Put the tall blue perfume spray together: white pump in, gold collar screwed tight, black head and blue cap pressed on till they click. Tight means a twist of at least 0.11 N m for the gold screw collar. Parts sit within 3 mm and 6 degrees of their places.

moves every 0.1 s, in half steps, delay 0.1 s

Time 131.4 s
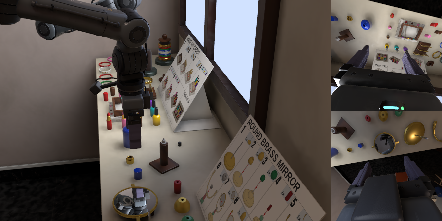C526 R472633485500600500515500401094e412534456 L463623609500600500485500599094e385598642

hold
R499500502500498500500 L499502504501502496500
R495502506500496500500 L497504510502504488500
R490504512500492500500 L491510524504508475500
R485506519500486500500 L487514538508512461500
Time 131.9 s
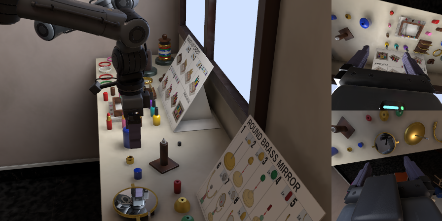C526 R471633486500600500518500402094e411534456 L463624611507600501487500599094e383599644

R479508527500480500500 L483516547513516452500
R474508533500476500500 L483516547514518447500
R473508537500474500500 L483514547514520450500
R468510543500468500500 L479512545520526459500
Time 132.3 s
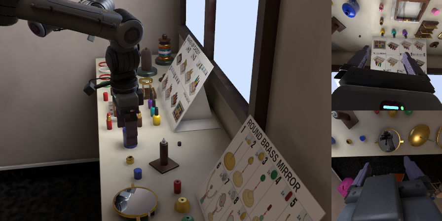C526 R466634492500600500533500406094e411535456 L459627621543590507498493600094e369602667

R463512550500462500500 L478514547524532470500
R460514553500460500500 L477518548530542488500
R458514553502460501500 L473518543537550502500
R456514552500460500500 L472520539539552506500
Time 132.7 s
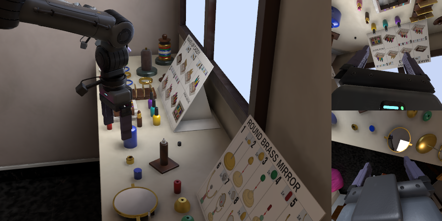C526 R458637504500600500559500419094e411536456 L454631631560579509523472593094e371588699

R459514554500460500500 L475518541541552507500
R459514557500460500500 L475516544541552507500
R459514554500460500500 L473516540538552507500e504450547
R458514553500460500500e522512517 L473518540538552507500e512442546
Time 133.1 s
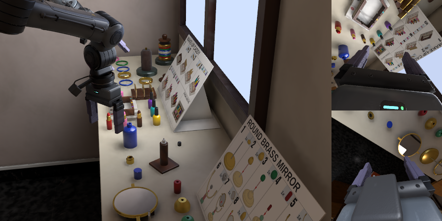C526 R449640515500600500581499441094e413539458 L448635640560579509558449564094e368579710

R459514554500458500500 L475518541541552507500
R460514553500458500500 L473518540539552506500
R459514552500462503500 L472518542537552509500
R461512548502464501500 L469520545536550513500
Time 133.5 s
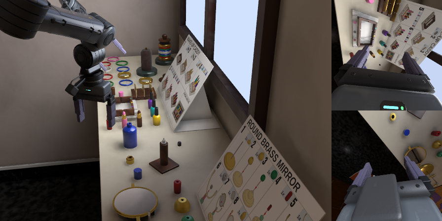C526 R439643527500600500595500469094e418543463 L442638649560579509577439518094e372565719

R466510542500468500500 L465524544533550519500
R473508534500474500500 L463524542528548525500
R479506529500480500500 L468522543523544526500
R486506517500486500500 L474516536515532522500
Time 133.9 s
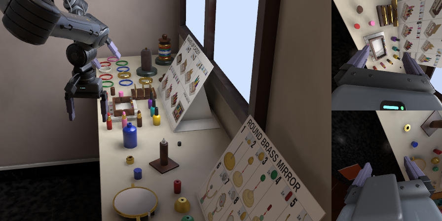C526 R432646536500600500600500492094e423548468 L435643658550586508584453474094e369558725

R491504511500492500500 L481512523510520516500
R496500505500496500500 L493506509505510507500
L498502503502504501500
hold
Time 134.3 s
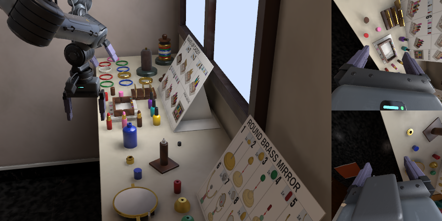C526 R431646539500600500600500497094e424550470 L432645663543590507583463459094e369555726

R500500500
L501500498
hold
B501499500
B508495499
B520487499
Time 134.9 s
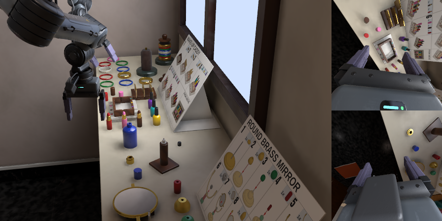C526 R431646538500600500600500497094e424550470 L432646663543590507583463459094e369555726

L507498498500500500500 B532479498
B540473497
B546470497
B549468497
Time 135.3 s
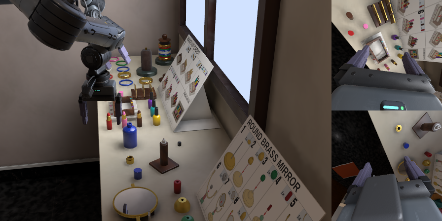C526 R447646530500600500600500496094e437550464 L449645655543590506583463458094e383555720

B548469497
B542472497
L496502502 B535477498
B525484498
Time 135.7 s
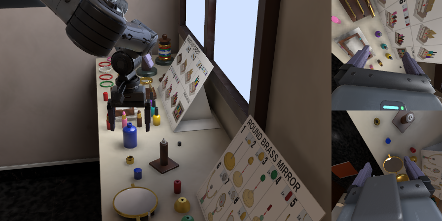C526 R469646519500600500600500496094e458550453 L472645643543590506583463458094e407555709

B513491499
hold
hold
hold
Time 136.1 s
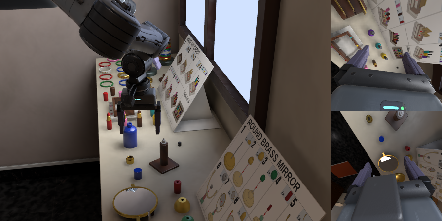C526 R474646516500600500600500495094e466550448 L477646641543590506583463457094e415555705

hold
hold
hold
R502502504500500500460 L496504492501506496484
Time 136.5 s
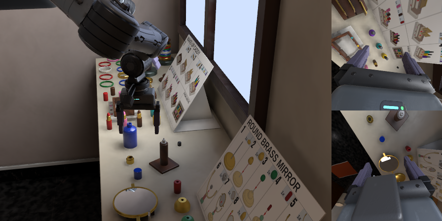C526 R473646517500600500600500495094e465550449 L477646641543590506583463457094e415555705

R505502507500500500460 L492508481503512493500
R507504511500500500460 L484510469506518489500
R510504513 L481512459506522487500
R510506516 L480514458507524485500
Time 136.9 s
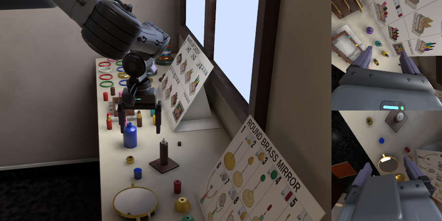C526 R475647518500600500600500495088e467550450 L474647636549587504575460448078e413556705

R510506516500500500460 L481514459508524483500
R510506516500500500465 L482514462511522483500
R513506516 L482514462511522483500
R512506517 L480514461511522480500e506558461
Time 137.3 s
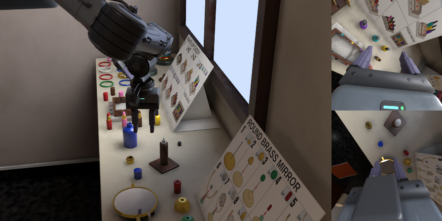C526 R477648522500600500600500495038e469552453 L470650628558582500562456435078e415562702

R517508524500502500500 L474518449514526476500e487582443
R522512533 L464524433521532471500e476596427
R529516541 L460526422527536466500e457600417
R531516545 L457528417531538461500e432592412
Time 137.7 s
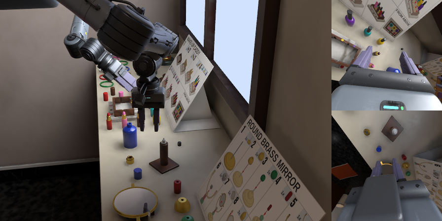C526 R482650528500600500600500494032e473554459 L463655614573569494534457416078e413578690

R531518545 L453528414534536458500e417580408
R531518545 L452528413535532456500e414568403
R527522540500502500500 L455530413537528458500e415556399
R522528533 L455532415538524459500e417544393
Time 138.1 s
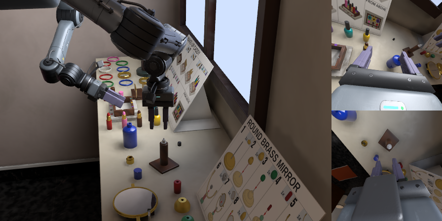C526 R488654538500600500600500494032e478558470 L453662595589545488499476403078e397596670

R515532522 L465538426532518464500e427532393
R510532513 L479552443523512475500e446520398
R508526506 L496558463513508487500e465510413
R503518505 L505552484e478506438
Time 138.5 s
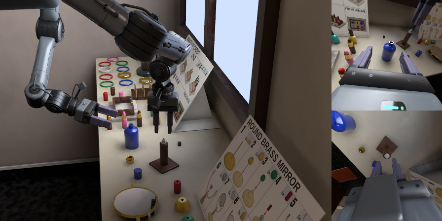C526 R491661543500600500600500494032e480561476 L446671580595526485484499401078e381604646

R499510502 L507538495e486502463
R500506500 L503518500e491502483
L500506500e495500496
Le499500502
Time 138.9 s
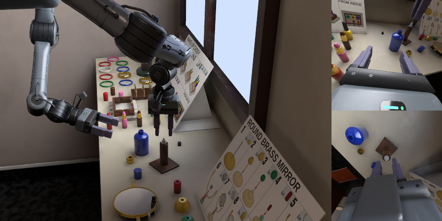C526 R492664543500600500600500494032e479562477 L447678579595525484484499401078e378604637

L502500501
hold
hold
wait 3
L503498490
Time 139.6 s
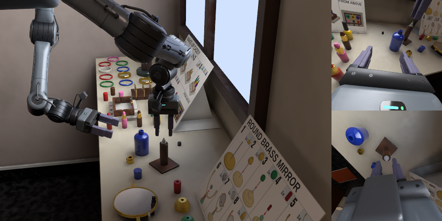C526 R492664543500600500600500494032e479563477 L448678579595526484483499401078e377604637

L509496476
L512492459
L516490448
L515492456
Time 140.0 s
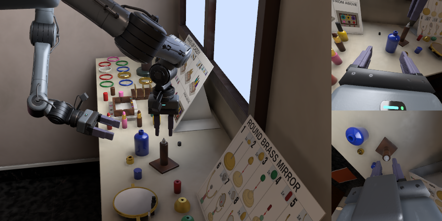C526 R492664543500600500600500494032e479563477 L449677572595526484483499401078e378604633

L511496470
L504498488
hold
hold
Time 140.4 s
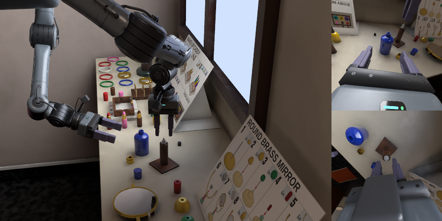C526 R492664543500600500600500494032e479563477 L451676567595526484483499401078e380605628

L500500500
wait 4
R499506502
R499514502
R499524502
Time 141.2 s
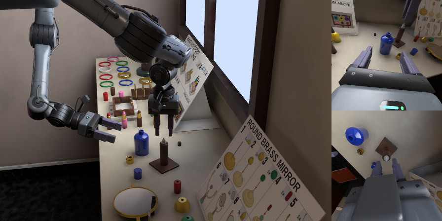C526 R492664543500600500600500494032e479563477 L451676567595526484483499401078e380605628

R499530502
R499528502
R499518502
R500508500
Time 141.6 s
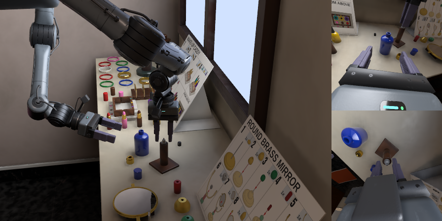C526 R491670543500600500600500494032e478565479 L451676567595526484483499401078e380605628

hold
hold
R500500500500500500468
hold
hold
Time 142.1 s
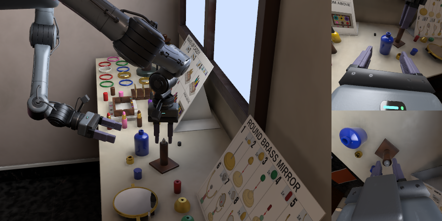C526 R491671543500600500600500494032e478566479 L451676567595526484483499401078e380605628

hold
hold
hold
hold
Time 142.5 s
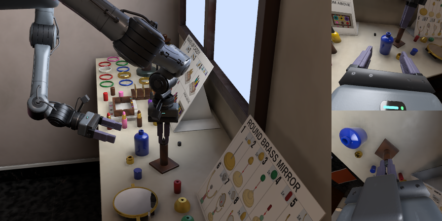C526 R491671543500600500600500494009e478566479 L451676567595526484483499401078e380605628

hold
R500486500
R500470500
R501444498500498500500
R500422500
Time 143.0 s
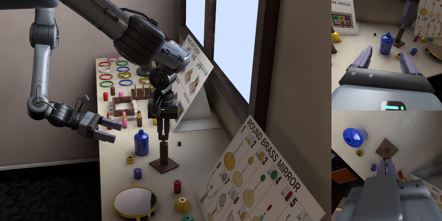C526 R491666543500600500600500494009e478565478 L451676567595526484483499401078e380605628

R500410500500498500500e520454485
R498412503e531438494
R486436514e531446512
R469464532499498502500e529462531
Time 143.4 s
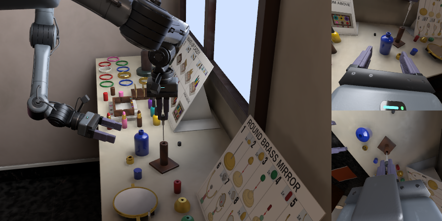C526 R491647544501600501600499495009e483555475 L451676567595526484483499401078e380605628

R448484553e532474556
R433496567500498500500e532480575
R433502567e525490581
R441506561500498500500e514506572
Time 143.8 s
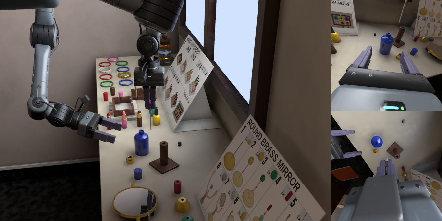C526 R479644556500600500600500497009e489548486 L451676567595526484483500401078e379605628

R460518540e503520548
R479528519e496522525
R492520507
hold
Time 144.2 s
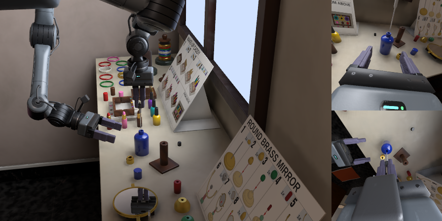C526 R471648563500600500600500497009e491551498 L451676567595526484483499401078e379605628

hold
R500500500
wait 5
R502512501
R502526501
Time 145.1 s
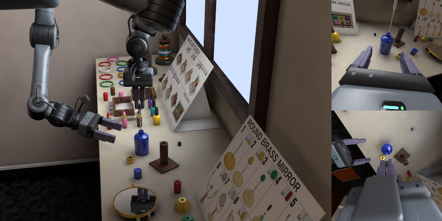C526 R472649563500600500600500497009e490551498 L451676567595526484483499401078e380605628

R500546500
R500560500
R500562500
R500556500
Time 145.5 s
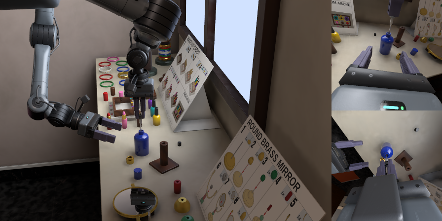C526 R472660564500600500600500497009e488557499 L451676567595526484483499401078e380605628

R500542500
R500528500
R500522500
R500520500
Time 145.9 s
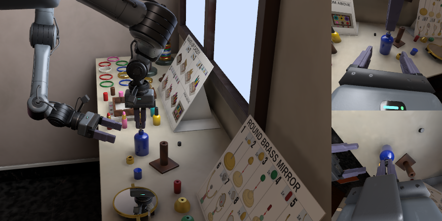C526 R472669563500600500600500497009e486562500 L451676567595526484483499401078e380605628

R500510500
hold
hold
R500500500500500500539
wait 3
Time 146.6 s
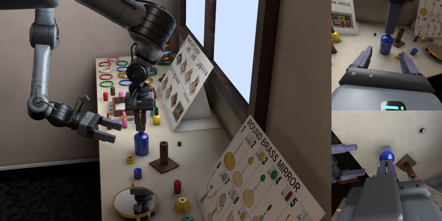C526 R472670563500600500600500497009e485563501 L451676567595526484483499401078e380605628

hold
hold
hold
hold
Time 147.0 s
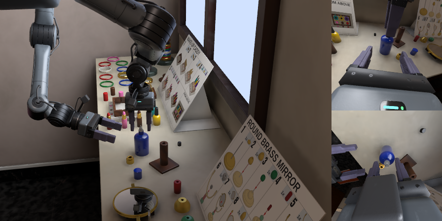C526 R472670563500600500600500497048e485563501 L451676567595526484483499401078e380605628

R500498500500496500500e505492504
R500492500500488500500
R502482501500480500500
R500476500500472500500
